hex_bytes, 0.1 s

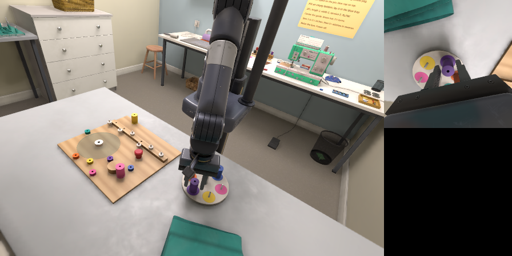R 78 503 399, 0 100 1, -99 0 14, 40. Base. Camera 546, 8 58 81, 99 -14 0

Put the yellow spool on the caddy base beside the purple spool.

8008007D9800800800A3E800800800
